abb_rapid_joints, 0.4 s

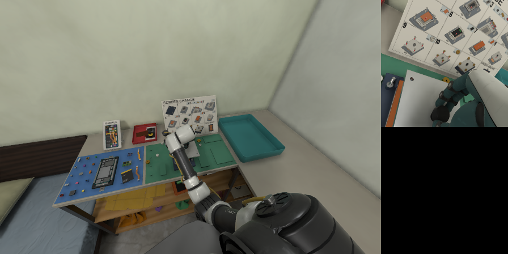R joints 20 0 98 -22 -87 34, 518 -297 111, 0 0 -100, 78 -62 0, 17, tips 14 29 124, 24 61 125, 5 61 126, -10 43 56, -22 42 51. Torso joints 388. Base. Head -32 40. Camera 73 -47 695, 64 -40 -66, -52 -85 1
MoveAbsJ [20.3,0.5,98.1,-21.6,-86.8,33.6], vmax, fine, tool0;
g_MoveTo 17.1;
Set_thumb [14.4,28.7,124.3];
Set_index [23.6,60.6,125.4];
Set_middle [4.9,61.0,125.6];
Set_ring [-10.5,42.6,55.8];
Set_little [-22.0,41.6,50.8];
Set_torso [387.7];
Set_base [0.0,0.0,0.0];
Set_head [-31.6,40.0];

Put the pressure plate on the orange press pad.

MoveAbsJ [21.4,-2.0,95.7,-24.4,-85.8,34.2], vmax, fine, tool0;
g_MoveTo 2.3;
Set_thumb [17.0,56.2,114.2];
Set_index [21.3,46.9,120.4];
Set_middle [5.0,47.2,118.7];
Set_ring [-10.7,42.5,56.0];
Set_little [-21.3,40.8,51.5];
Set_head [-31.4,40.0];
